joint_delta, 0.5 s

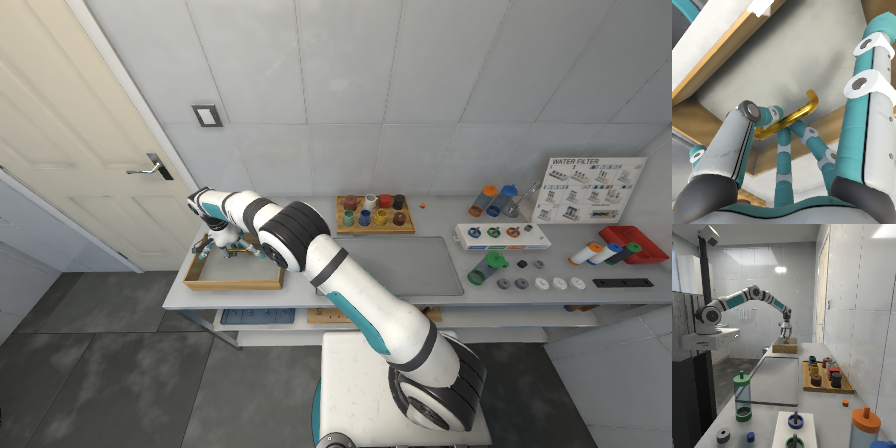R joints -53 57 58 0 64 53, 485 560 110, 0 0 -100, 100 0 0, 15, tips 0 -15 146, 108 -35 133, 9 13 147, -9 13 147, -110 -36 132. Torso joints 699. Base. Camera 19 190 820, 64 -1 -77, -1 -100 0

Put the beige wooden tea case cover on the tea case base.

R500499501500500500485t500519489i497500502m489484490r510486491l505502504 B500500500
